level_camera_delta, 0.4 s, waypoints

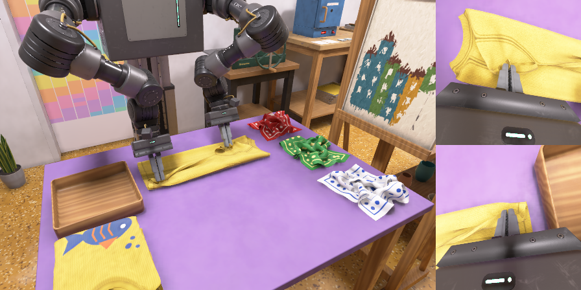R -176 509 653, 22 87 -44, -89 0 -45, 3. L 36 505 842, 22 86 -45, -89 -1 -45, 4. Base. Camera 1335, 0 52 85, 100 0 0

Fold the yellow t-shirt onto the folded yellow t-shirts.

R501493496498500499503 L505483490499501500502 B500500500
